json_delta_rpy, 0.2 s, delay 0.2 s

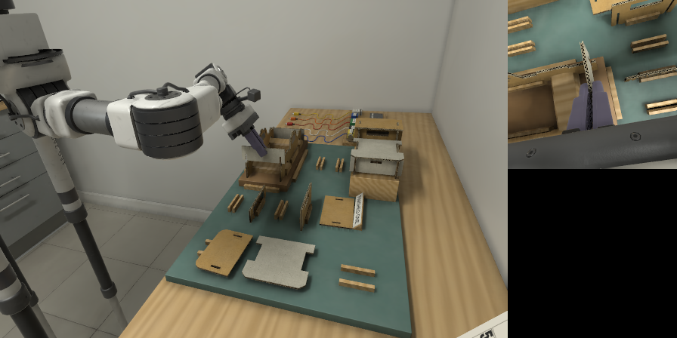R 692 101 124, 52 -22 -83, -38 -92 0, 4. Base. Camera 642 -669 481, 3 88 -47, 100 -6 -7

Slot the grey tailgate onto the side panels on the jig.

{"arm": {"position": {"x": 0.2, "y": -0.3, "z": -14.2}, "grip": 0.00}}
